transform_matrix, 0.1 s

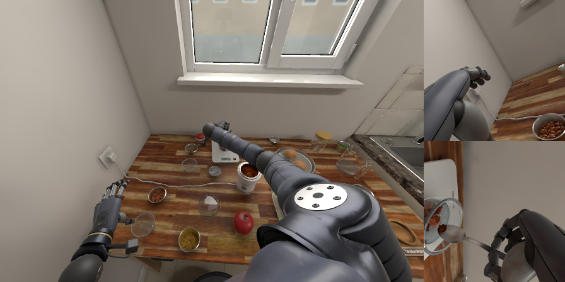R 604 -553 142, -33 -76 -55, 93 -37 -3, 0, tips 18 35 107, 19 53 108, 7 45 65, -10 42 58, -22 41 53. L 497 45 173, 54 -37 -76, -73 24 -64, 96, tips 15 23 117, 21 -117 117, 4 -117 118, -13 -118 115, -27 -112 97. Base. Head -37 41. Camera 118 -50 681, 60 -45 -66, -60 -80 0
right matrix: 0.182 0.927 -0.329 0.604 0.525 -0.374 -0.764 -0.553 -0.831 -0.034 -0.555 0.142; gripper: 0.000; thumb: 0.018 0.035 0.107; index: 0.019 0.053 0.108; middle: 0.007 0.045 0.065; ring: -0.010 0.042 0.058; little: -0.022 0.041 0.053
left matrix: -0.420 -0.732 0.536 0.497 -0.897 0.244 -0.369 0.045 0.140 -0.636 -0.759 0.173; gripper: 0.096; thumb: 0.015 0.023 0.117; index: 0.021 -0.117 0.117; middle: 0.004 -0.117 0.118; ring: -0.013 -0.118 0.115; little: -0.027 -0.112 0.097
base: 0.000 0.000 0.000
head: -0.640 0.717

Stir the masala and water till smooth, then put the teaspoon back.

right matrix: 0.180 0.927 -0.329 0.604 0.519 -0.374 -0.769 -0.553 -0.836 -0.032 -0.548 0.141; thumb: 0.018 0.039 0.105; index: 0.020 0.049 0.105; little: -0.021 0.041 0.053
left matrix: -0.420 -0.732 0.536 0.497 -0.897 0.244 -0.369 0.044 0.139 -0.636 -0.759 0.173; little: -0.028 -0.114 0.095
